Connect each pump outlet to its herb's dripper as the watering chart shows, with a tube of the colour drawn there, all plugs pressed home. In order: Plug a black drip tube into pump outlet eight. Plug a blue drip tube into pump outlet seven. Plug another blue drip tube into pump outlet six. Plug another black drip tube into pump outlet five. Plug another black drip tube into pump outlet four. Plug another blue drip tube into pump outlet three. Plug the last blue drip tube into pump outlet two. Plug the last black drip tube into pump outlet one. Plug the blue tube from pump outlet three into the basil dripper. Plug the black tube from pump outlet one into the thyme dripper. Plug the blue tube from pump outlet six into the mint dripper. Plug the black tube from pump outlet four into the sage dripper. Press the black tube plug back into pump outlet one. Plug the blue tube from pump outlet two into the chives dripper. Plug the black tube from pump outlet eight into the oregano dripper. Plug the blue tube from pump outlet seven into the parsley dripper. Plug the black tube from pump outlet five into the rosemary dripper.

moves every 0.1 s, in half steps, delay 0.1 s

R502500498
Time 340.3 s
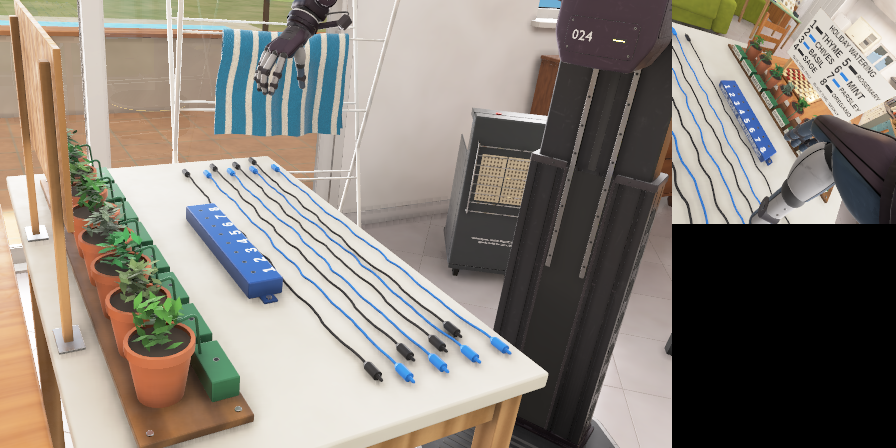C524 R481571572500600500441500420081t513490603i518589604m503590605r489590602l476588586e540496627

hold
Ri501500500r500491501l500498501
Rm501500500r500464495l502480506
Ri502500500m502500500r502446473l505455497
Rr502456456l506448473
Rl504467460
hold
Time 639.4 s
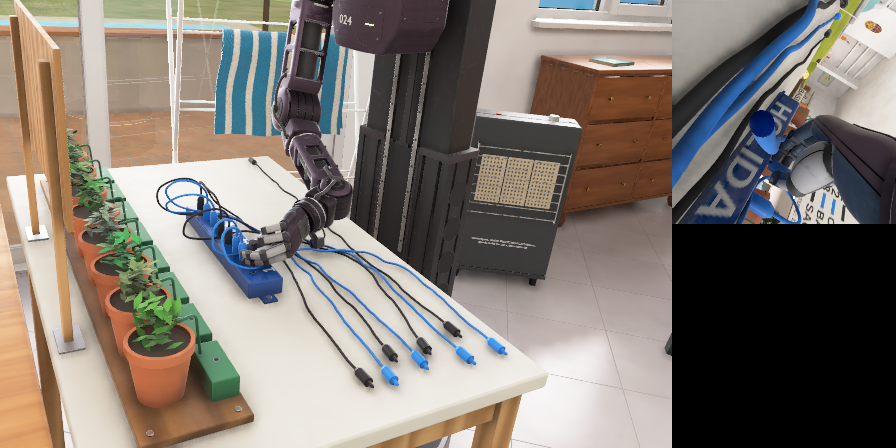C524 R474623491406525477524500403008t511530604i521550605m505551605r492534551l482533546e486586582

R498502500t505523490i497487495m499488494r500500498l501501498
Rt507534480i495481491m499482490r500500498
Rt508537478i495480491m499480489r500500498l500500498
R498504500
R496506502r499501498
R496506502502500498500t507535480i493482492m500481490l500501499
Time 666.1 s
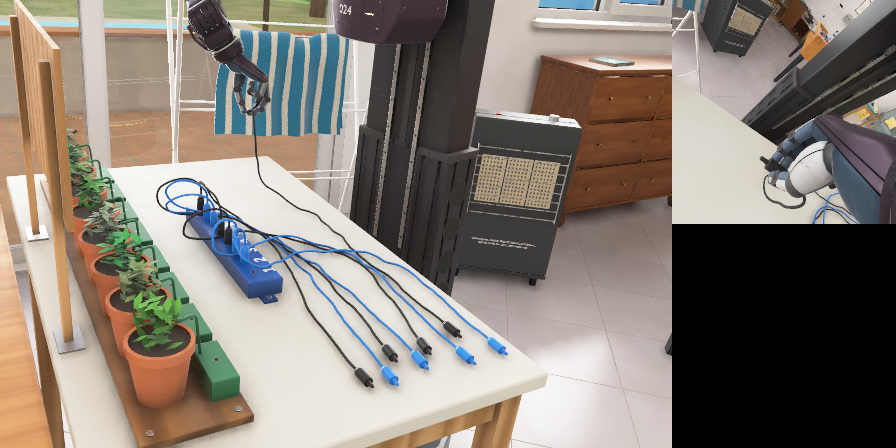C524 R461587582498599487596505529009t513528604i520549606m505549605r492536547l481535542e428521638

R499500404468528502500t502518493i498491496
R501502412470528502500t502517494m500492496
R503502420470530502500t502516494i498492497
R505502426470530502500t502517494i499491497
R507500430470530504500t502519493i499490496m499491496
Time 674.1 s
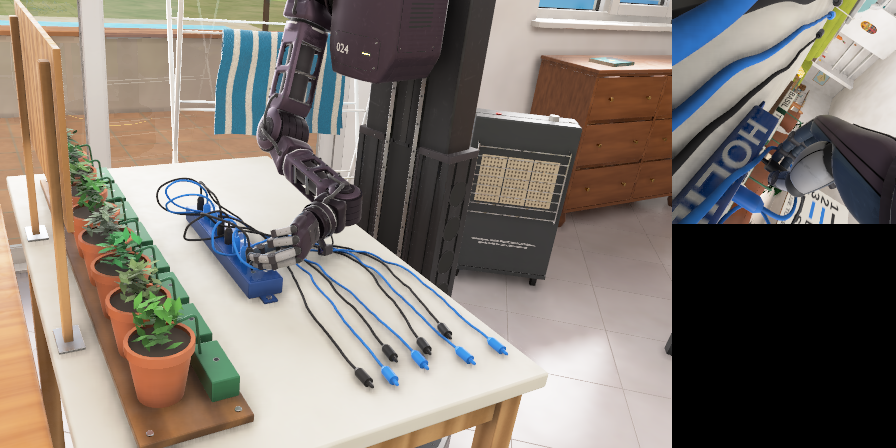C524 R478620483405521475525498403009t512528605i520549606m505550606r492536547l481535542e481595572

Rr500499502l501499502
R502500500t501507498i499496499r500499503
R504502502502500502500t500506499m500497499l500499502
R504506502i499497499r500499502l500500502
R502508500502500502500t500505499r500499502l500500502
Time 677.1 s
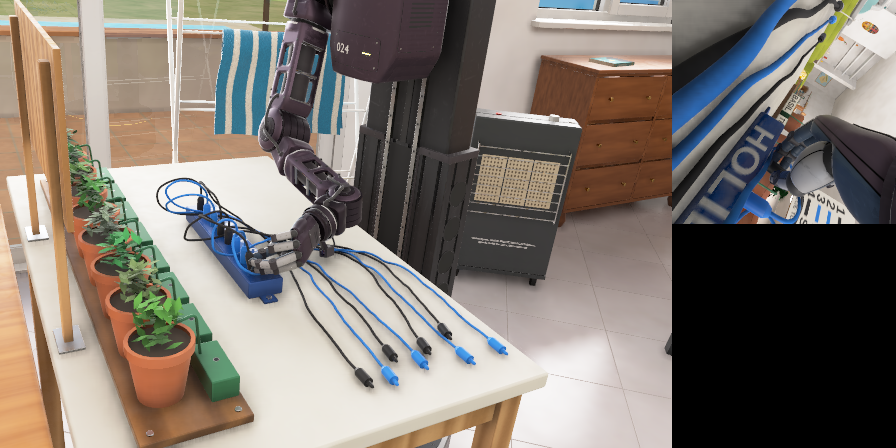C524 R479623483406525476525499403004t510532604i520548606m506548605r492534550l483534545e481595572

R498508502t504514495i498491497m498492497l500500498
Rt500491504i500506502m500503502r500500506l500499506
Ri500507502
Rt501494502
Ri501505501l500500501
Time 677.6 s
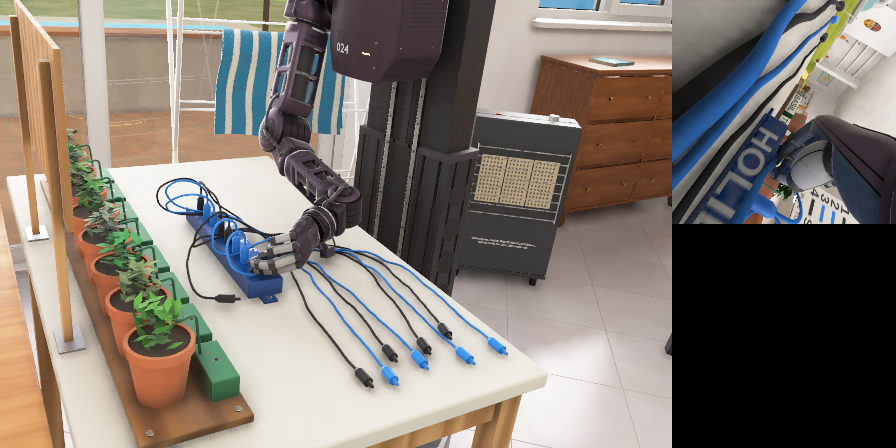C524 R479624483406526477524499403002t512532605i519547605m505547605r492534555l482533550e482595573

hold
hold
hold
Ri501501500
hold
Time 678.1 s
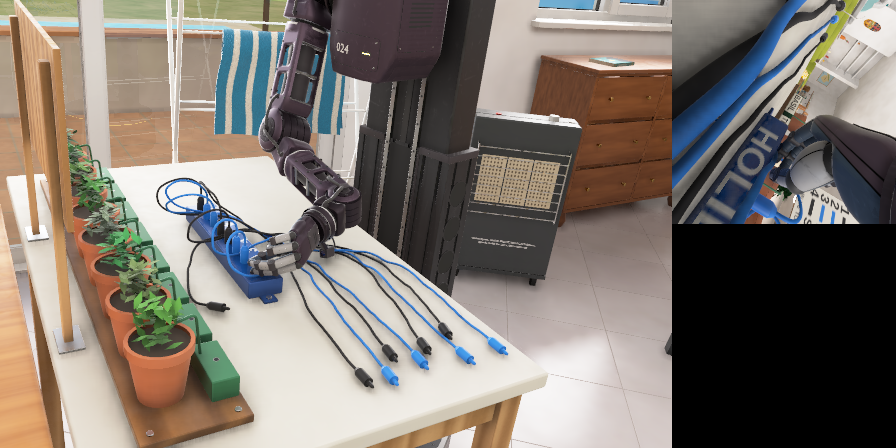C524 R479624483406526477524499403004t513532604i520549606m505547605r492534555l482533550e482595573

hold
Ri500500501
hold
hold
hold
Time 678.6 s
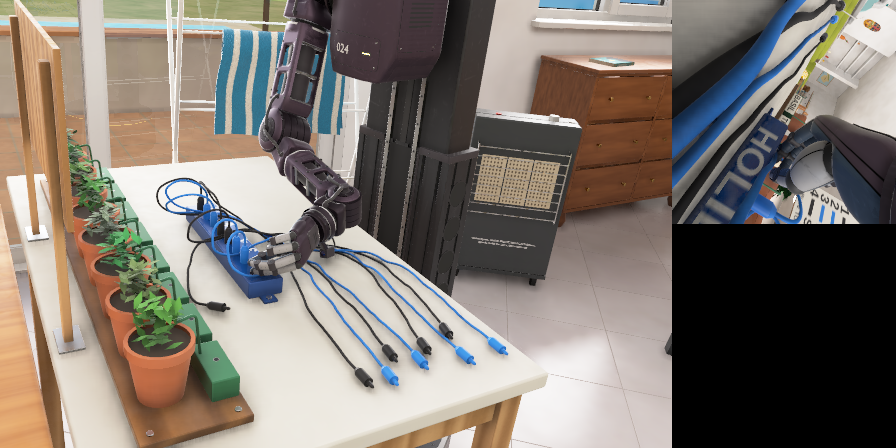C524 R479624483406526477524499403003t513532604i520548606m505547605r492534555l482533550e482595573

Ri500500499
Ri500499499
hold
hold
hold
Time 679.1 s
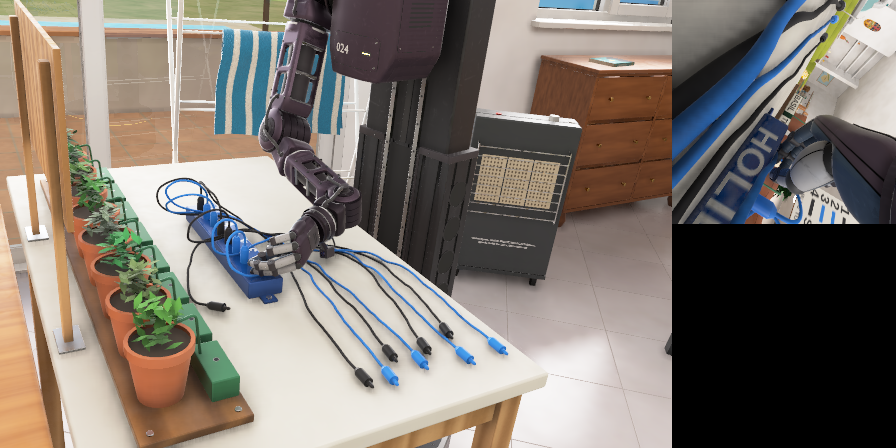C524 R479624483406526477524499403003t513532604i520548605m505547605r492534555l482533550e482595573

hold
hold
hold
hold
hold
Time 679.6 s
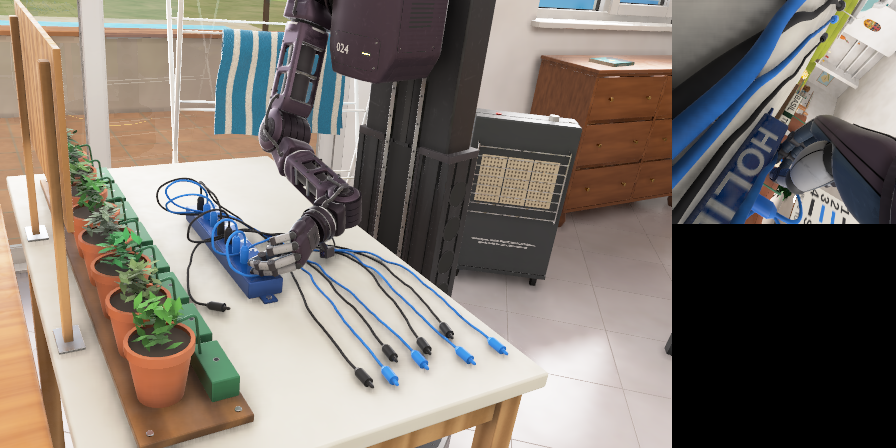C524 R479624483406526477524499403003t513532604i520548605m505547605r492534555l482533550e482595573

Ri500499500
hold
Ri500499499
hold
Ri500499499
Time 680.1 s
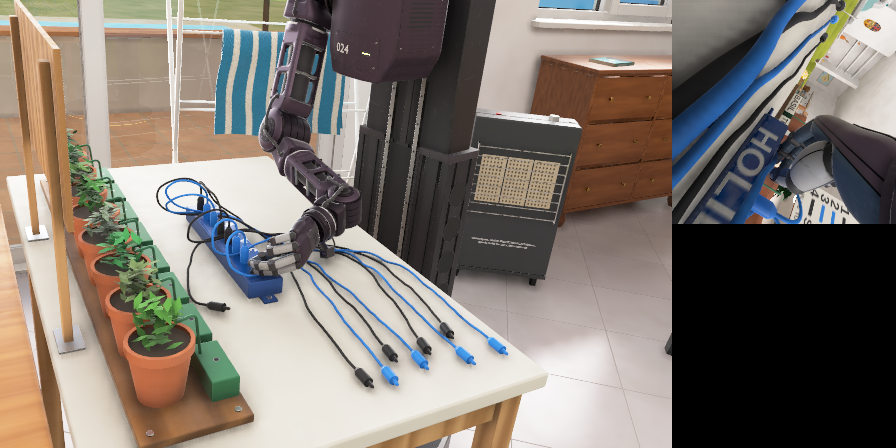C524 R479624483406526477524499403003t513532604i520547605m505547605r492534555l482533550e482595573

hold
hold
hold
Ri501499501
hold
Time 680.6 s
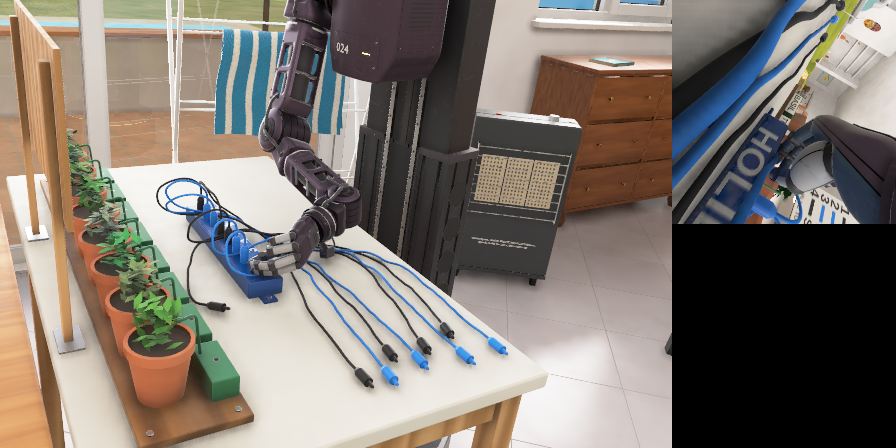C524 R479624483406526477524499403002t513532604i520547605m505547605r492534555l482533550e482595573

hold
hold
hold
R500494500t500497501i499502500m500502500
R502488500t500492500i499509499m500508500
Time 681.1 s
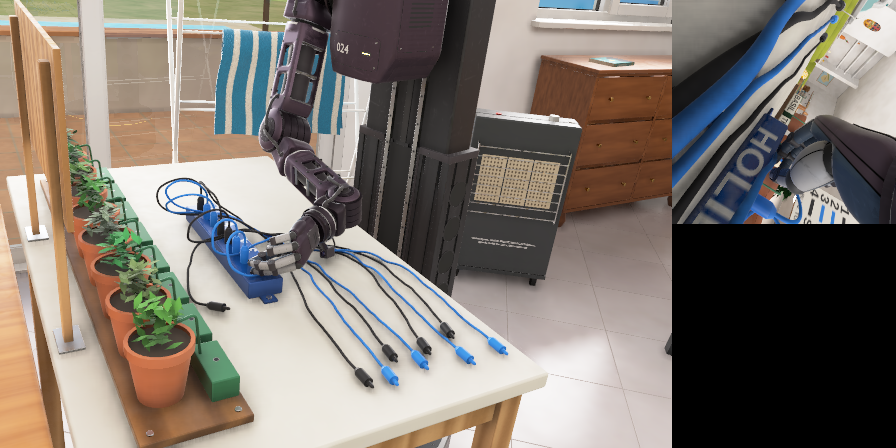C524 R479624483406526477524499403003t513532604i521547606m505547605r492534555l482533550e482595572

R514480504t500492500i499510499
R528474506i500507500
R534464508492498492500i500502500
R534458508484496484500
R522454510478496478500i500499500
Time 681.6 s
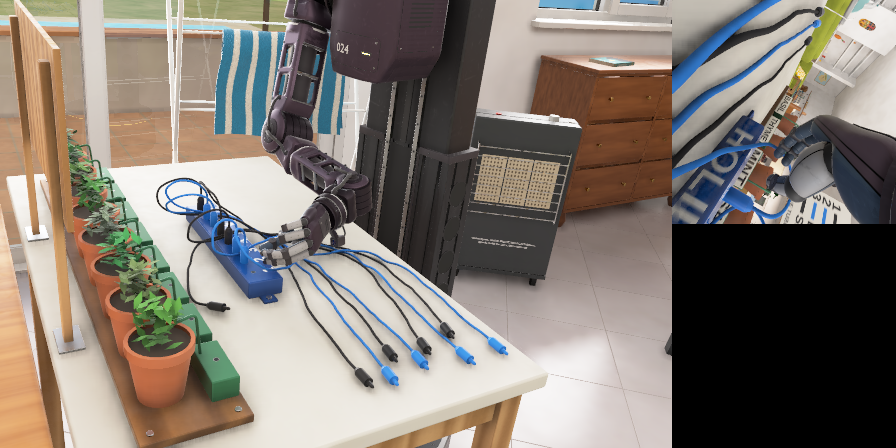C524 R485616485408530474525493403019t513524604i520555605m505555605r492534555l482533550e483596575

R512454510476494474500e502510534
R502456508474494472500
R496460508474492470500
R492462506476492468500e468500524
R488464506478492468500e460498518
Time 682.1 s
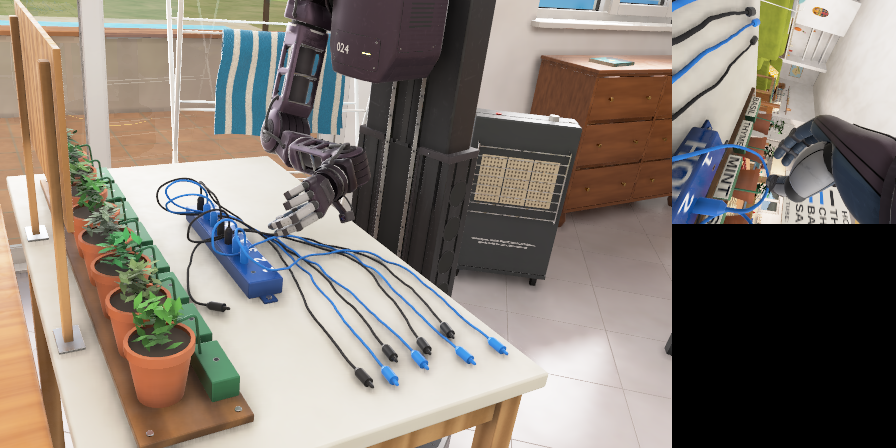C524 R486606487420545461526467409019t513524604i520555605m505555605r492534555l482533550e480598582

R484468502480492468500
R480470498482490466500
R476474496486490464500
R472476492490492464500
R470484490494494462500
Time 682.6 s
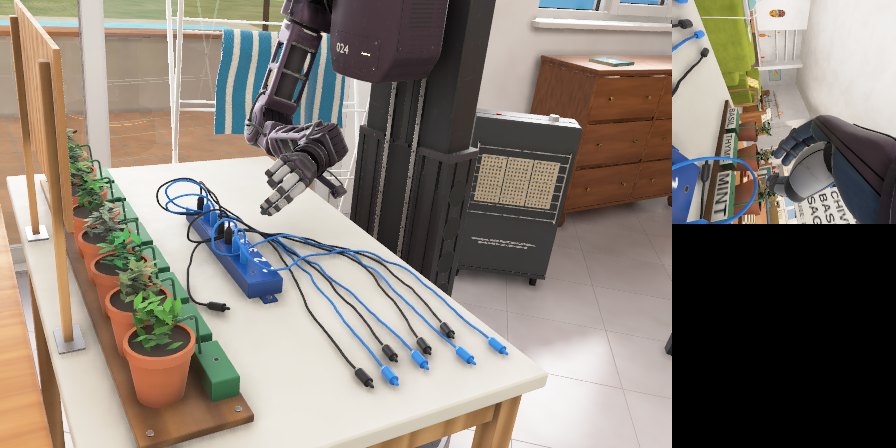C524 R482600486437559449520449416019t513524604i520555605m505555605r492534555l482533550e472597586

R468490486496496462500
R468496484500498462500
R468500482506500462500
R468504480510502462500e466482480
R470506478514506462500
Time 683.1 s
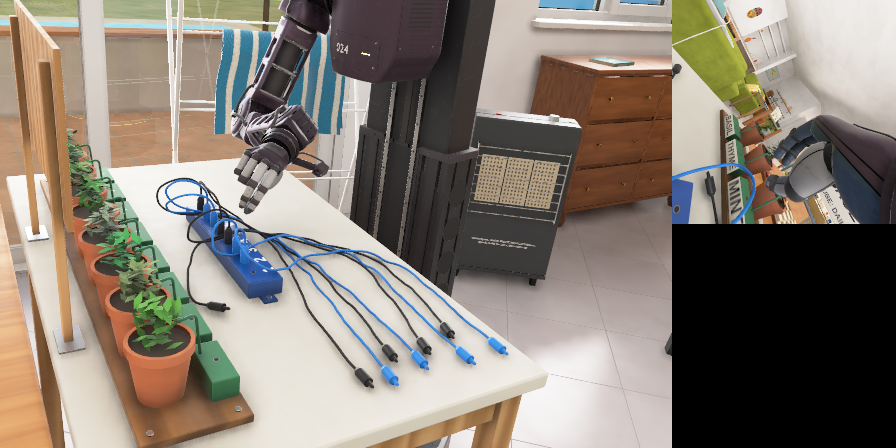C524 R474599483461576448503445416019t513524604i520555605m505555605r492534555l482533550e465594586

R472508476516508464500
R474510476518510466500
R474514474520514468500
R474516472522516470500
R476518470522516472500
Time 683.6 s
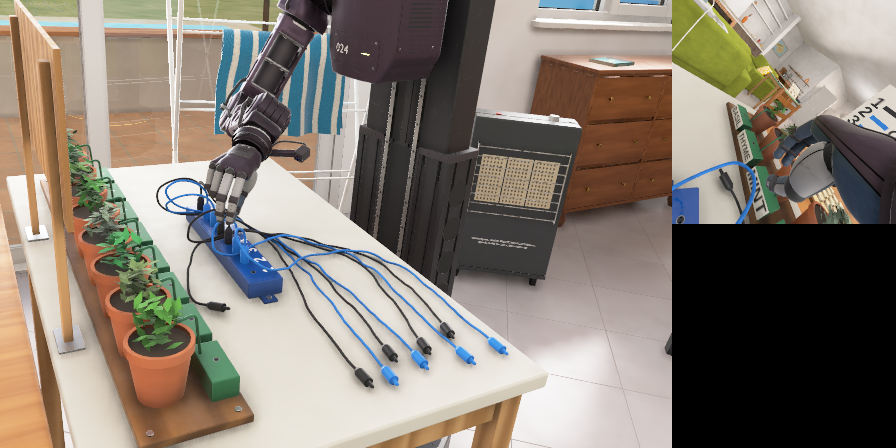C524 R468602477483592463481461410019t513524604i520555605m505555605r492534555l482533550e460590577

R476522468522518472500
R476532464522520474500
R476540462522520476500
R482548466518520478500
R492550472516518482500e506478460
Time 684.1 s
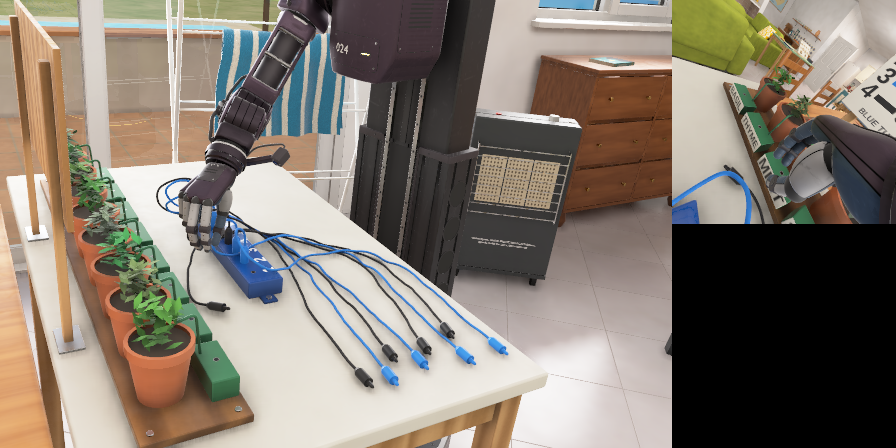C524 R462610469501599483460485410019t513524604i520555605m505555605r492534555l482533550e462586565

R504546480510512488500e496480472
R508536486506506494500e492482482
R508522494e496492492
R504508498500502500500
hold
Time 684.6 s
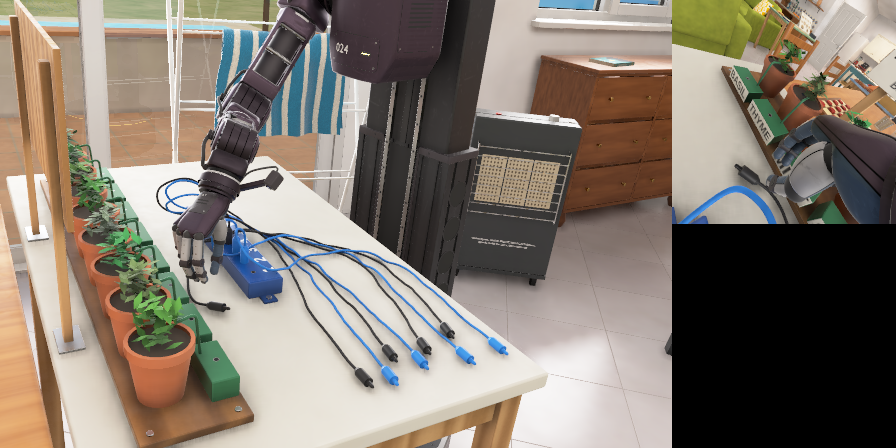C524 R462620465508599490452495412019t513524604i520555605m505555605r492534555l482533550e463581558

hold
hold
hold
R510510498496496494500
R516524496490492486500
R520538496486490482500
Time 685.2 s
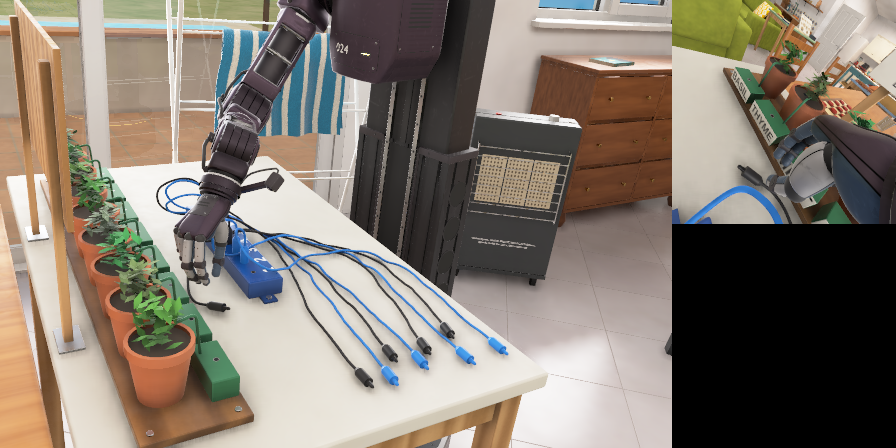C524 R464622465513598487454494411019t513524604i520555605m505555605r492534555l482533550e463582559

R518544498486490480500
R512542500490494486500
R504534500494498492500
R502526500
R502518500
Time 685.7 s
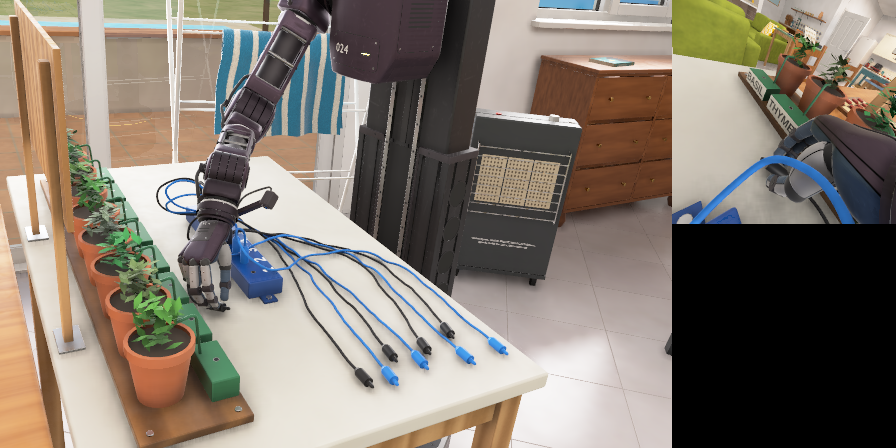C524 R467631464523595480457492410019t513524604i520555605m505555605r492534555l482533550e464584561

hold
hold
Rt500504500i500495500m500496500
hold
Rm500496500
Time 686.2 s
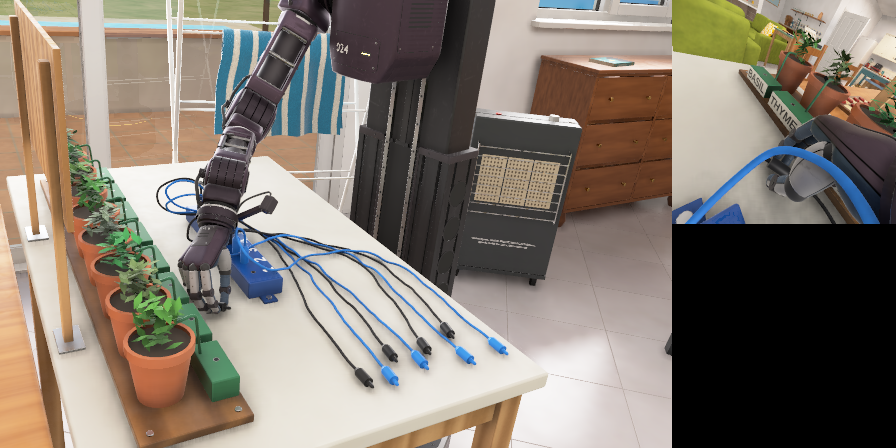C524 R467632464523595480457492410014t513526604i520552605m506553605r492534555l482533550e465584561

Rt501515495i499493497m499492496r500500499
Rt503528487i498486494m499486493r500500497l500500498
Rt504533482i497484492m499484491l501500498
Rt503525488i498488495m499488494
Rt502521491i498489496m499489496r500500498l501501498
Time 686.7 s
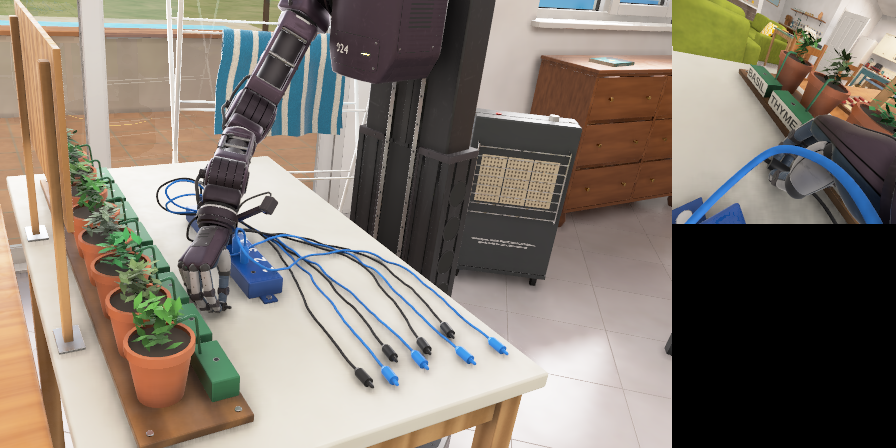C524 R467632464523595480457492410008t513530603i519550605m506551604r492534552l482533548e465585561

Rt502520492i499489496m498490496r500500498l500500498
Rt502518492i499490496m499491496r500500498l500500498
Rt502515494i499491497m499492497r499500498l500500498
R502494500t501512495i499493497m500493497r499500498
R502486500i498493498r500500498l500501498
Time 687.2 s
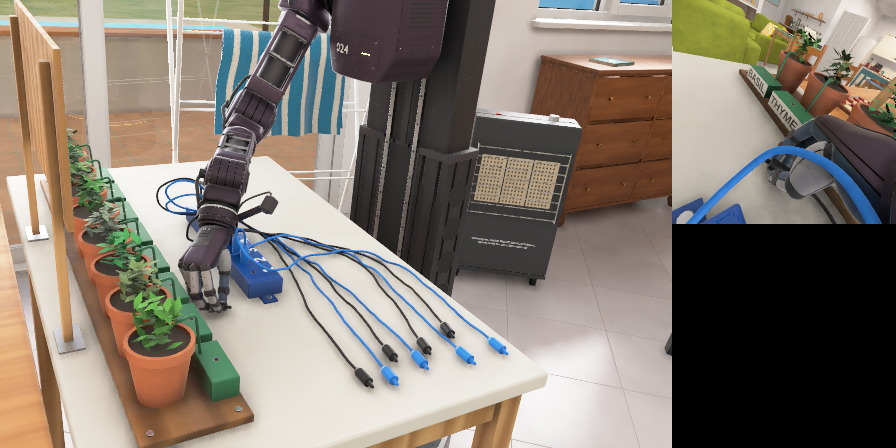C524 R467632464523595480457492410009t513529603i520550605m505551605r492534549l482533545e465585561

R504476498t501512496i499494498m500494498r500501498
R504466498t501515495i499493498m500493497
R506454496t502517494i499491497m500492497l500501499
R508448496t502518494i498490497m500491496r500501499
R508448496t501517494i498491497
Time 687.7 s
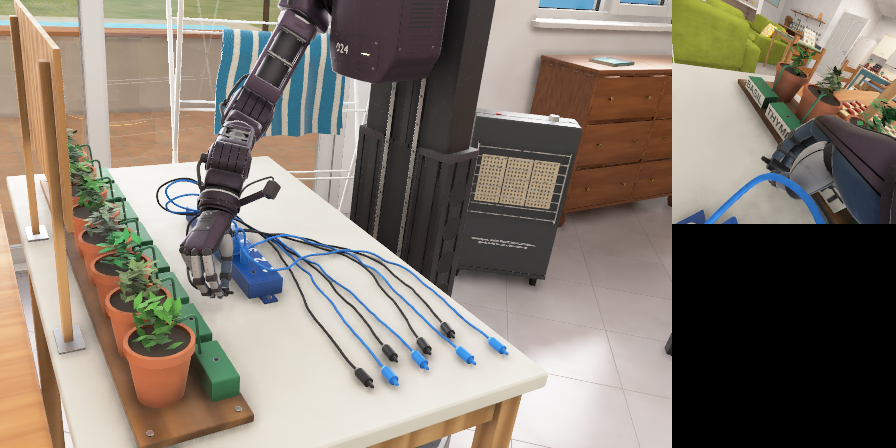C524 R468623463523595480457492410009t513529604i520550605m506551605r492535547l482535543e464584561

R506456498t501515495m499492497r500501499
R504474500t501513495i499493497m499493497
R504490500t501512496i499494498m499494498
Rt501511497m499495498
Rt501510497i499495498
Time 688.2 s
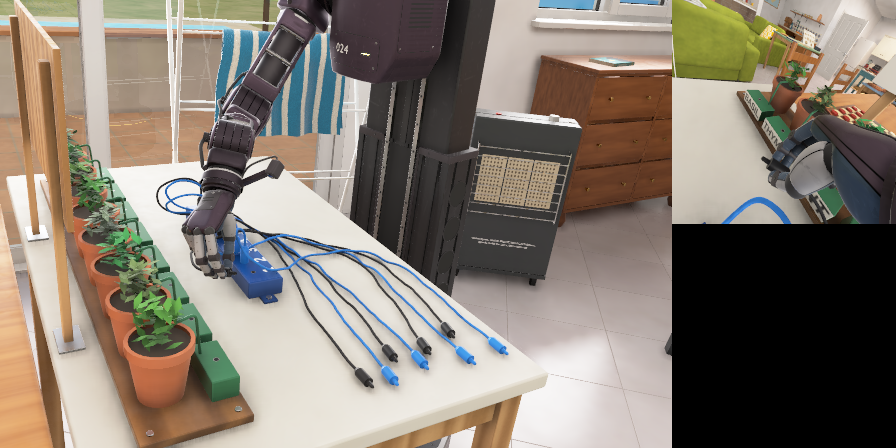C524 R468617463523595480457492410010t513528604i520550605m505551605r492536547l482535543e463583560

hold
Rm500495498
R502498500
hold
Rt501512496i500494498
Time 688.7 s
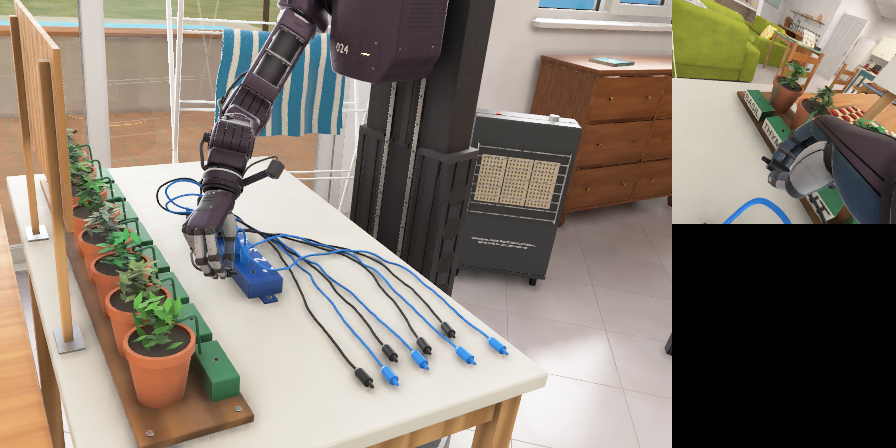C524 R468617463523595480457492410010t513528604i519550605m505551605r492536547l482535543e463583560

hold
hold
R504492502494496506500t501519493i498490497m500491496r500500501
R504484502488492514500t503527487i497486495m499486493e488502514
R506476504482490522500t503528487
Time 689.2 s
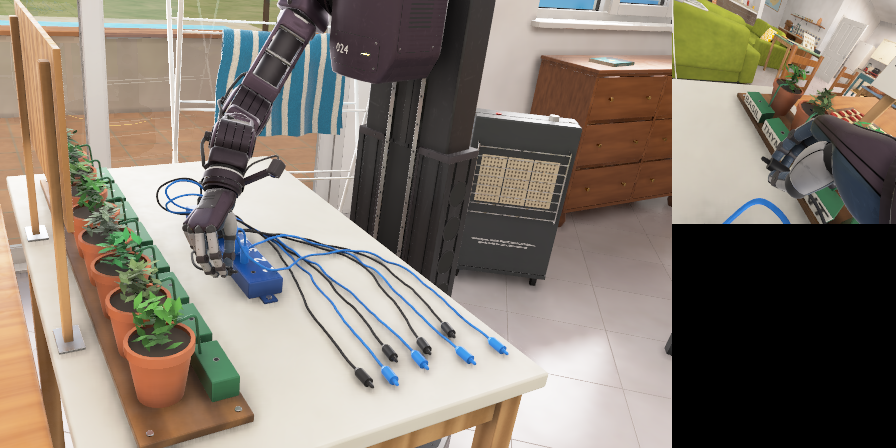C524 R469615463520595477460487409009t513529604i520550605m505550605r492536547l482535543e462583562

R504472504480488526500t503527487
R506474504478488530500t503526488m500487494r500501499
R506474504476490530500t503524489m500488494
R506478504476490530500t502522491i498488495m500489495
R506478504476492532500t502520492i499489496m500490496
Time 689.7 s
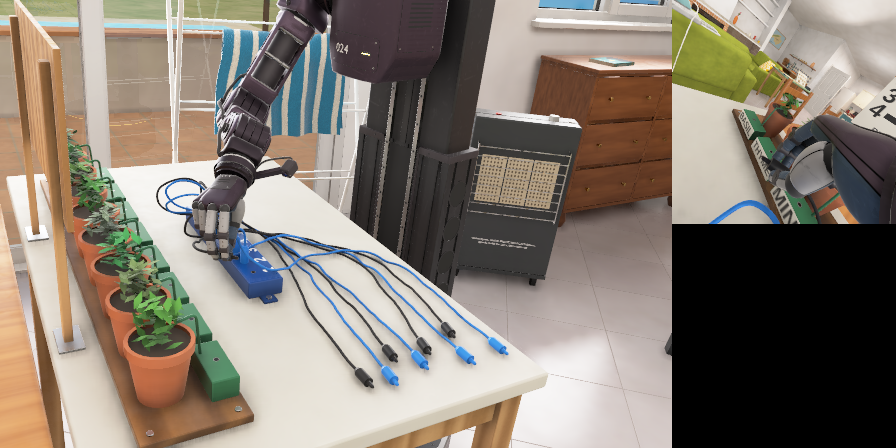C524 R469609464502592462473464411008t513529604i519550605m505550605r492536547l482535543e461586566

R506480504476494532500t501518493i499490496m500491496
R508480504478496532500t501517493
R510480504478498534500t501516494i498492497m499492496
R510480504480500536500t501515494
R508480504482500536500t502518493i498491497m500491496
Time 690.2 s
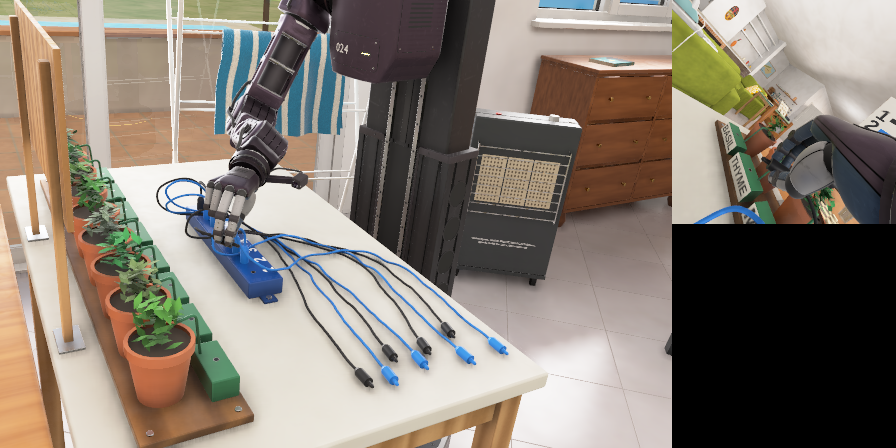C524 R470603464476579443492440420009t513529604i519550605m505550605r492537547l482535543e466591573

R508480502484502536500t502520492i499490496m500490496
R508478502486506538500t502522491i499489496m500490495e528512506
R510476504490508538500
R510476504494510538500
R510476504500512538500
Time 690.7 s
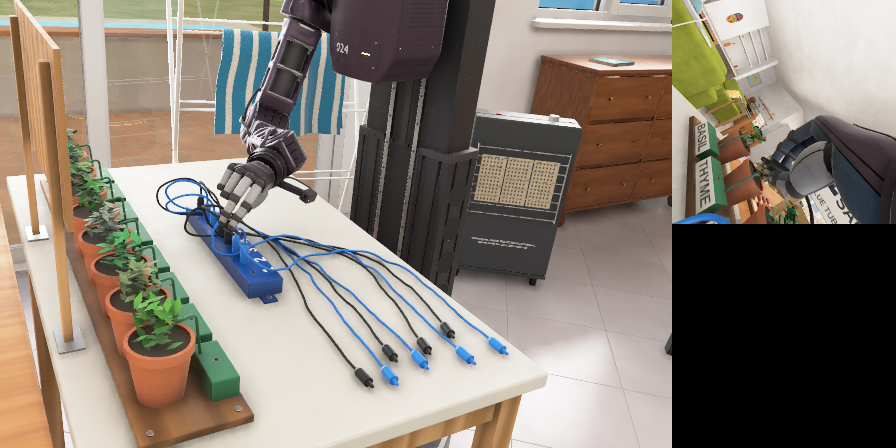C524 R470598465453562437508433427009t513529604i520549605m506550605r492537547l482535543e471593574

R510476506504512538500t502521492m499491496
R512474508508512536500
R512474510514514534500t502520492i498491496
R512476512518514534500t502519493i498491497
R514478518520512534500t502518493m500492496
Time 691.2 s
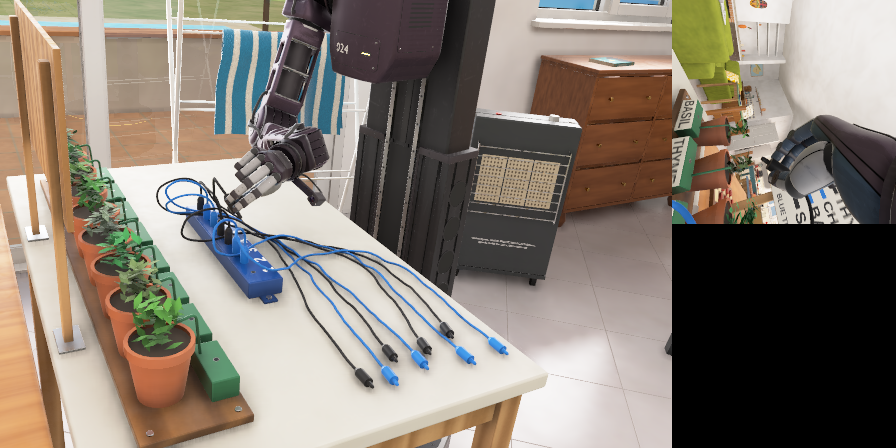C524 R472590468427546449521444420009t513529604i520549605m505550605r492537547l482535543e476594571

R516484524522512532500e496494488
R518492530524512530500t501517494e496496492
R518502532526510528500
R518518536528508528500t501516494i498492497m499492497
R518534536530508526500m499493497
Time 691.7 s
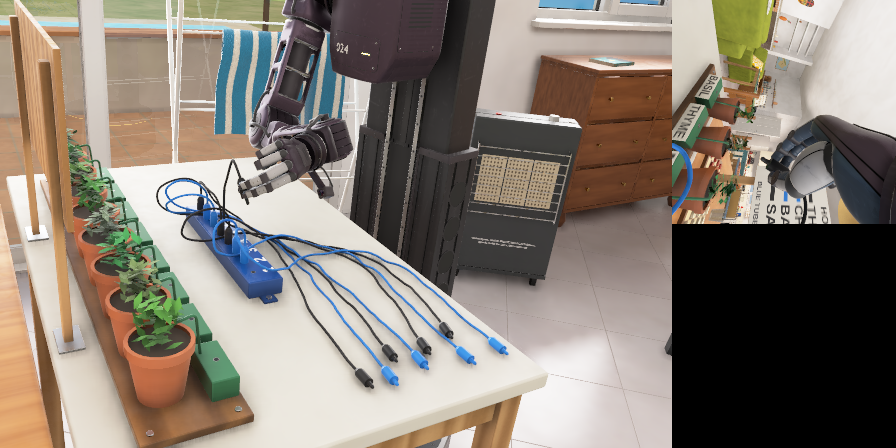C524 R476589476413534464525469409009t513528604i520549605m506550605r492537547l482535543e477594571

R512554532530508526500
R510570528530506526500
R508580520526504522500t502517494i498491497m499492497
R508578514520502516500
R506564508512500508500t502519493i498490496m499491496
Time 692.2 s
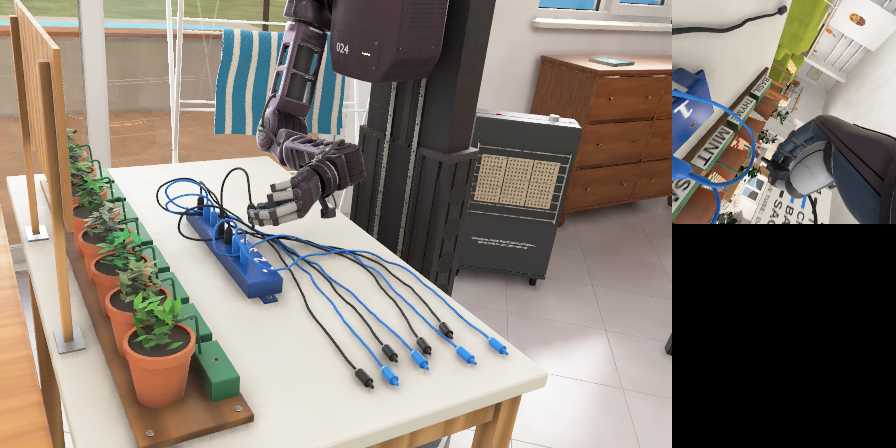C524 R478604482406523475525494403009t513528604i519550605m506550605r492537547l482535543e480595574

R502546504t502521491i499489495m499490495e500500500
R500526502502500500500t502519493i499490496m499491496
R500510500t502517494i499492497m499492496
Rt502518493i498491497
hold
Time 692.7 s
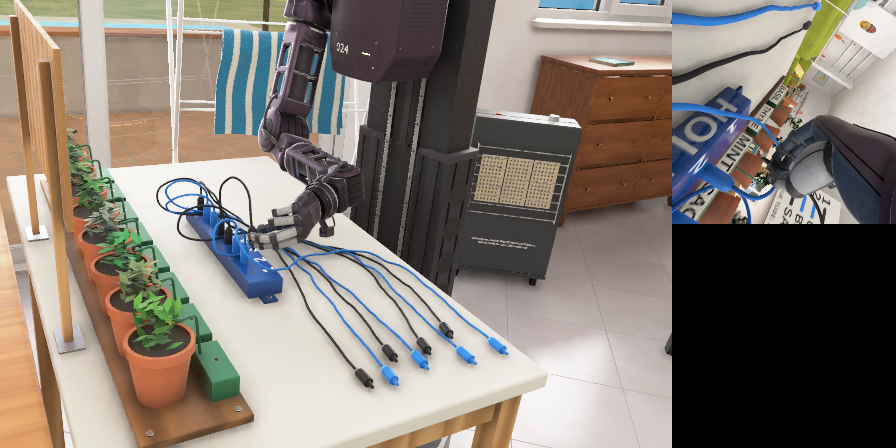C524 R478612483406522475525498403009t513528604i520550605m505550605r492537547l482535543e481596574

hold
hold
hold
hold
hold
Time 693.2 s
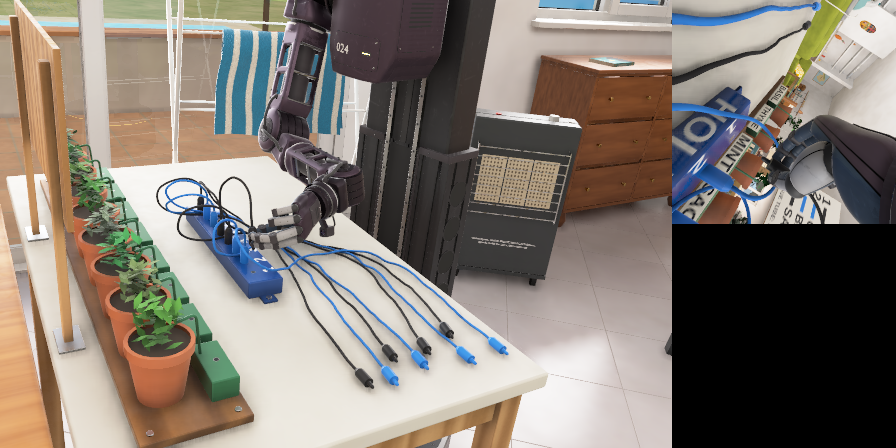C524 R478612483406522475525498403009t513529604i519550605m505550605r492537547l482535543e481596574

hold
hold
hold
hold
R502510500
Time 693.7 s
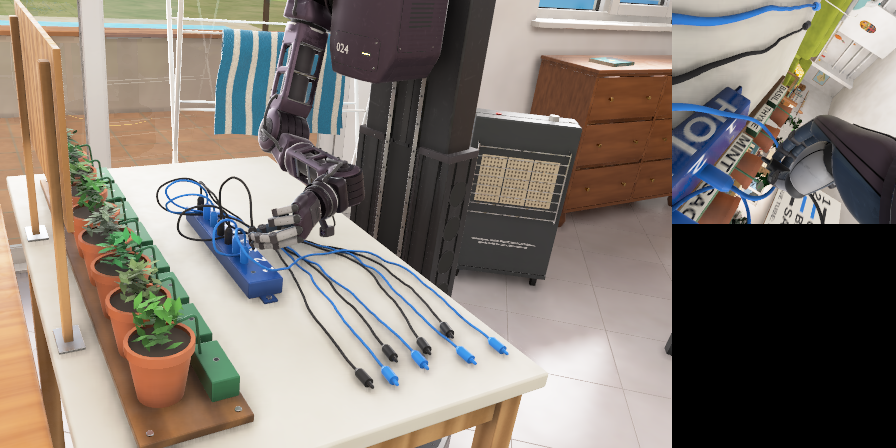C524 R478612483406522475525498403009t513529604i519550605m505550605r492537547l482535543e481596574

R502520500e494496492
R502528500e488494488
R500530500e492494490
R500530500e500498494
R502524500
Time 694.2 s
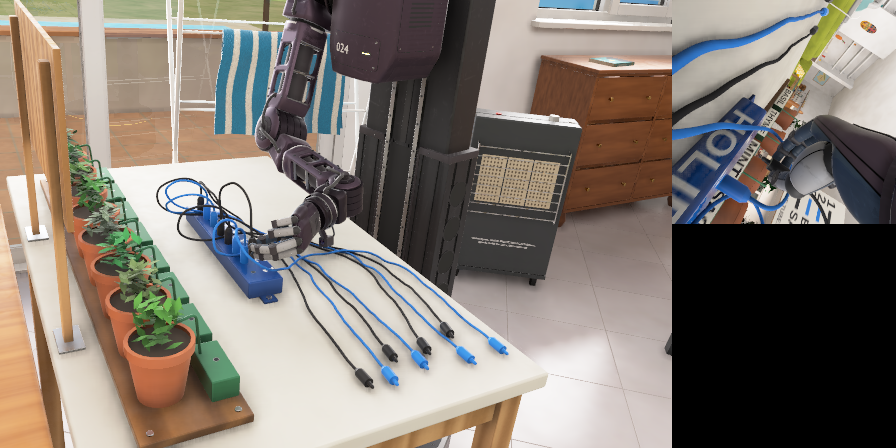C524 R478617483405522475525498403009t513529604i519550605m505550605r492537547l482535543e480595573

R502516498
R502510498
hold
R500502500t502519493m500490496
hold
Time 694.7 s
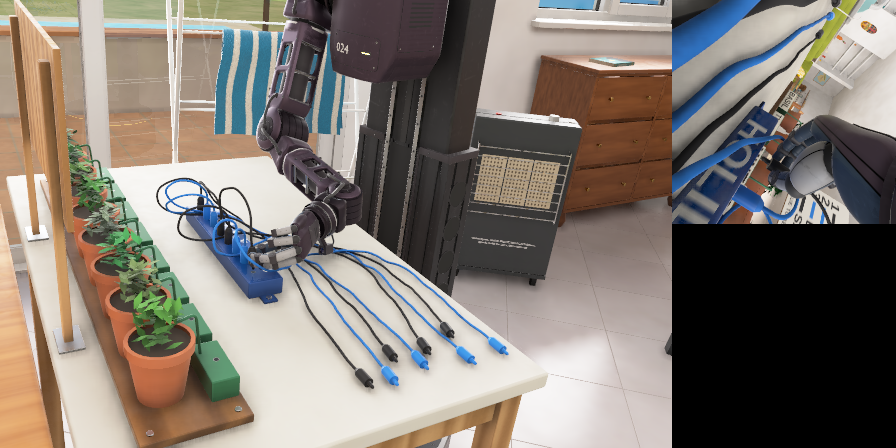C524 R478620483406522475525498403009t513529604i519550605m505550605r492537547l482535543e480595572

hold
hold
R500502500500500498500t502517494m499491496
R500506500498500496500t501516494i499491497
R500508500
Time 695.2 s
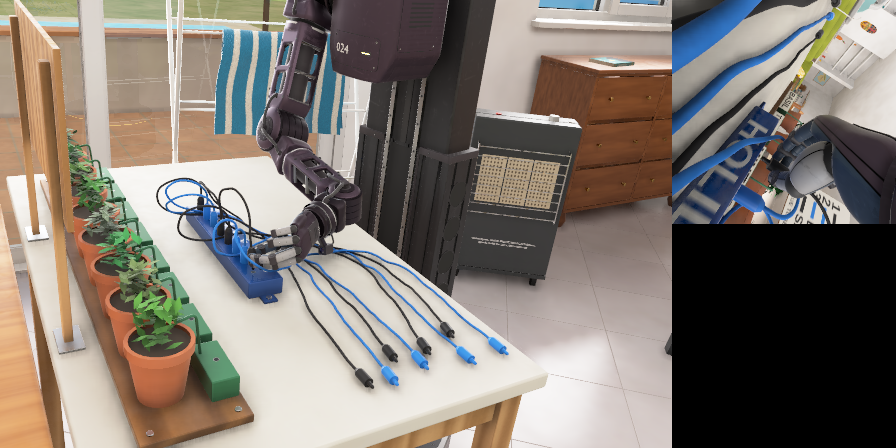C524 R478621483406523475525497403009t513528604i520550605m506550606r492537547l482535543e480595573

R500508500i499492497m499492496
Rt501515495
R500504498
hold
R500502500
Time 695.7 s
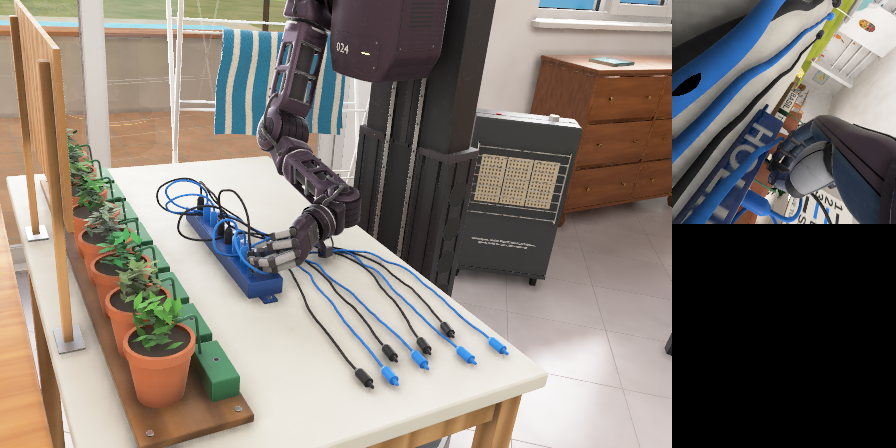C524 R478622483406523475525497403009t512528604i520549605m505550605r492537547l482535543e481595572

hold
hold
hold
R500502500t502520493i498490497m499490496
Rt504529486i497485494m499485493r499500501
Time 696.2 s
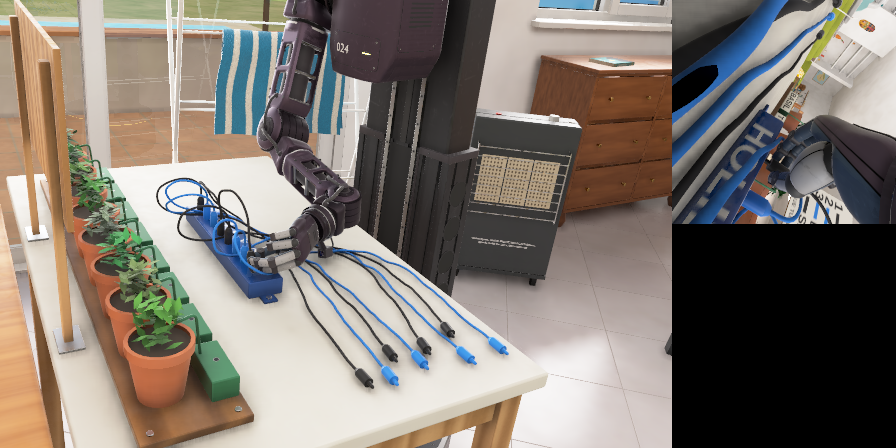C524 R478622483406523475525497403009t512528604i520549605m505550605r492537547l482535543e481595572

R502504500500500498500t504531484i497484493m499484492r499500500
R502506500502500496500
R500508500502500494500t505533482i498482492m498483490
R500508502502500494500t506535480i498481491m497482489
R500508502502500494500t506536479i498480491m498480489
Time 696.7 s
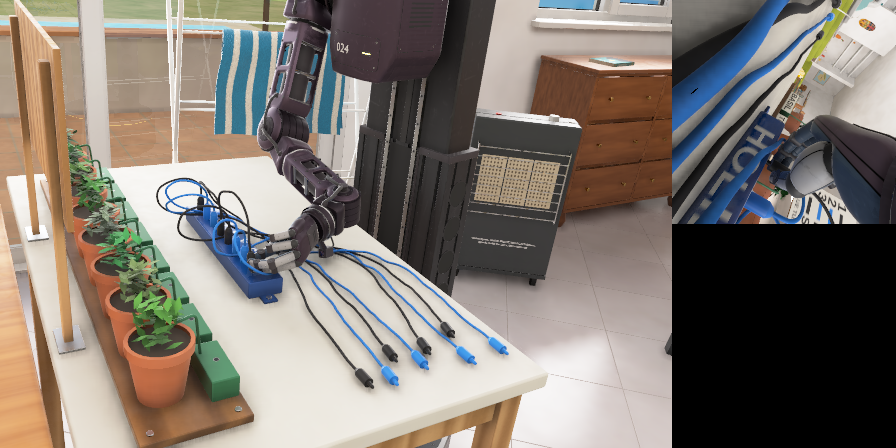C524 R478623483407526475525497403008t511529604i517549605m505550606r491536547l482535543e481595572

R500508500502500494500t507535480i499481491m499481489e492498496
Rt506534482i498481492m499482491e492498496
R500508502t506532484i497483493
Rt506530486i498484493m499484492
Rt506528487i499484493
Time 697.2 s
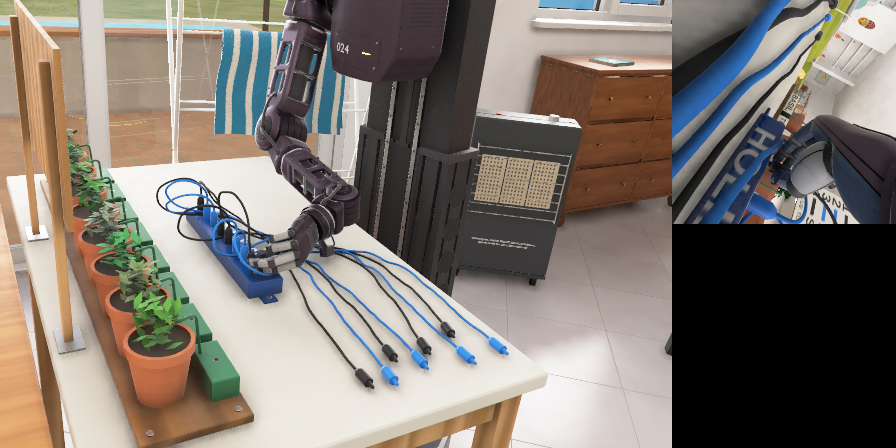C524 R479624483407529475525496403008t510529604i518549606m502550606r491536547l482535543e480595572

Rt506526489i499485494m503486493
Rt506526489i499486495
Rt506525490
Rt505524490i499487495m499487494
Rt505522491i498488495
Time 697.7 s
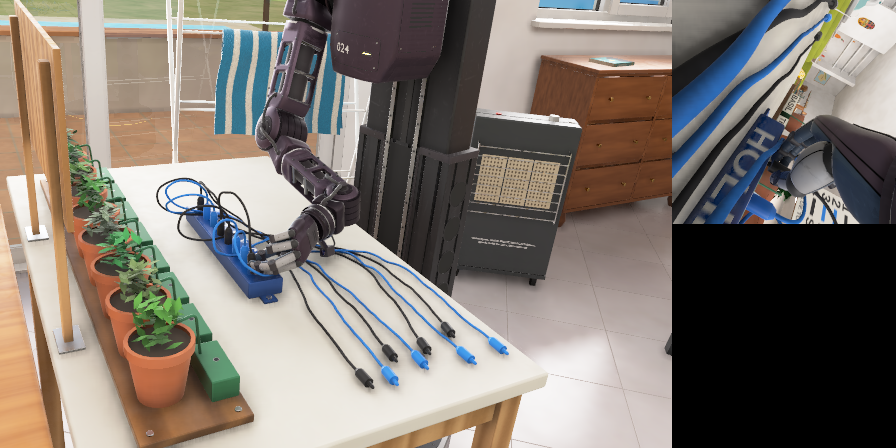C524 R479623483407529475525496403008t510529604i520549606m507550606r491536547l482535543e480595572

R498504502t504516495i498491497m498491496r500499502l500500501
Rt503507499i499497499m499496498r501497504l501499505
R500504502t503501500i500500499m500499499r500498507l500499504
R502504500l501499505
R504504500t503503499m500498499
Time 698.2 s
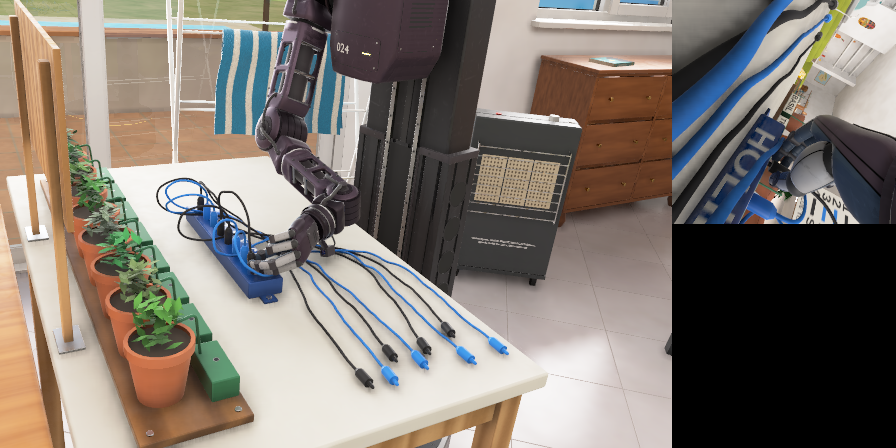C524 R479624483407529475525497403011t511527605i520550606m505551606r492534552l482534547e480595572

Ri500498499m500497498r500500502l500499502
R504500500t502505499i500497500l500500501
Rt502504499i499499500
Rt502510497i499496499m499495498
Rt502518494i498493497m499492497r500500498l500500498
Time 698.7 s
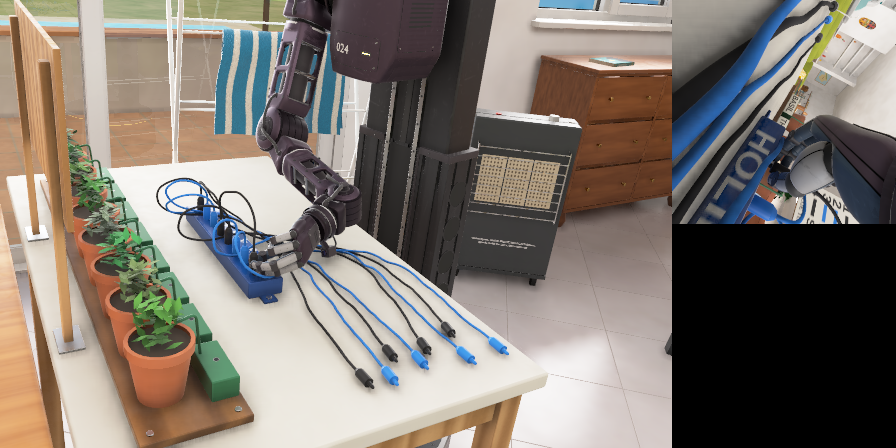C524 R479624483407529476525497403011t512527605i520550606m506550605r491534555l482533550e480595572

Rt503523491i498490496m499489495
Rt505534482i497484493m499483491r500500497l501500498
Rt507541474i497480490m499479488l501501498
R500502500i497480490r500500498
R500502498r500500498l500500498
